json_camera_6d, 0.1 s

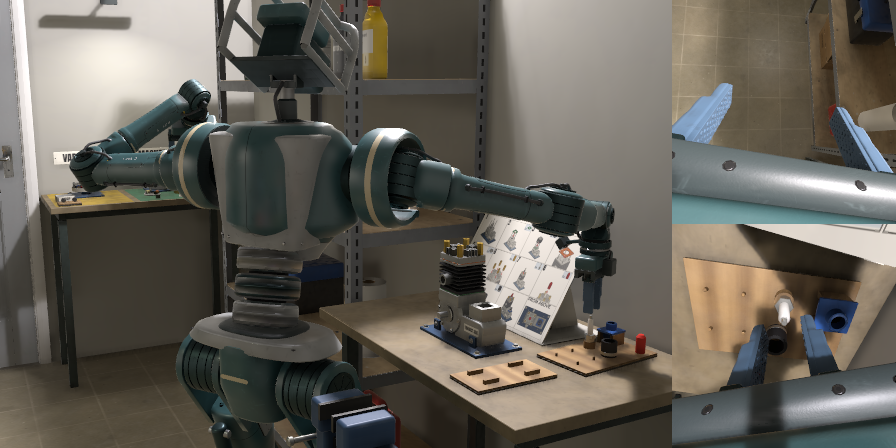R 576 184 1733, 1 98 19, 62 -15 77, 32. L -376 -184 2026, -16 61 77, 97 -5 24, 95. Base. Camera 612, -1 -98 -18
{"right": {"position": [0.576, 0.184, 1.733], "rotation": [-0.785, -0.109, 0.610, 0.620, -0.153, 0.770], "gripper": 0.032}, "left": {"position": [-0.376, -0.184, 2.026], "rotation": [-0.187, -0.789, 0.585, 0.968, -0.049, 0.244], "gripper": 0.095}, "base": [0.000, 0.000, 0.000]}

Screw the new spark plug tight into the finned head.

{"right": {"position": [0.576, 0.204, 1.737], "rotation": [-0.786, -0.102, 0.610, 0.619, -0.154, 0.771], "gripper": 0.022}, "left": {"position": [-0.376, -0.184, 2.026], "rotation": [-0.187, -0.789, 0.585, 0.969, -0.049, 0.244], "gripper": 0.095}, "base": [0.000, 0.000, 0.000]}
